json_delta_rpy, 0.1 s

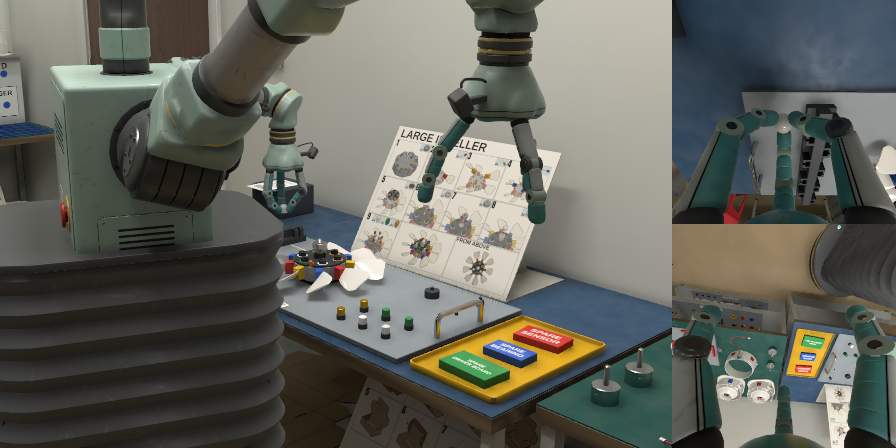R 389 -346 343, 0 0 -100, 0 100 0, 142, tips 0 -82 147, 71 41 147, -71 41 147. L 450 672 75, 0 0 -100, 78 -63 0, 14, tips 0 14 146, 13 -8 146, -13 -7 146. Base. Camera -135 -1200 584, 34 90 -27, 93 -36 0

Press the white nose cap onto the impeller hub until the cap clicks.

{"left": {"position": {"x": -1.2, "y": -17.5, "z": 12.5}, "grip": 0.00}}
